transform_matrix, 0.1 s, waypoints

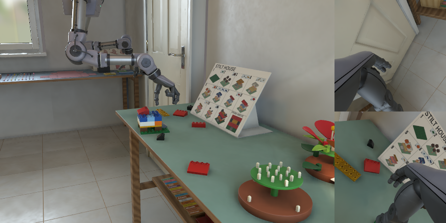R 411 -364 96, 1 -14 -99, 96 29 -3, 75, tips 15 2 124, 25 92 125, 5 93 125, -11 40 66, -27 38 59. L 218 358 152, -47 26 -85, -88 -3 48, 96, tips 15 12 123, 26 -105 124, 5 -106 125, -16 -106 122, -39 -101 104. Base. Camera 254 -1757 428, 11 96 -26, 99 -12 0
right matrix: -0.289 0.957 0.010 0.411 0.948 0.287 -0.140 -0.364 -0.137 -0.031 -0.990 0.096; gripper: 0.075; thumb: 0.015 0.002 0.124; index: 0.025 0.092 0.125; middle: 0.005 0.093 0.125; ring: -0.011 0.040 0.066; little: -0.027 0.038 0.059
left matrix: -0.101 -0.879 -0.466 0.218 -0.966 -0.025 0.258 0.358 -0.239 0.476 -0.846 0.152; gripper: 0.096; thumb: 0.015 0.012 0.123; index: 0.026 -0.105 0.124; middle: 0.005 -0.106 0.125; ring: -0.016 -0.106 0.122; little: -0.039 -0.101 0.104
base: 0.000 0.000 0.000

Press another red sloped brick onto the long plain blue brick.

right matrix: -0.067 0.998 -0.014 0.422 0.992 0.065 -0.109 -0.347 -0.108 -0.021 -0.994 0.092; gripper: 0.076; ring: -0.012 0.040 0.065; little: -0.027 0.038 0.058
left matrix: -0.101 -0.879 -0.466 0.219 -0.966 -0.025 0.257 0.358 -0.237 0.477 -0.847 0.152; little: -0.040 -0.102 0.103
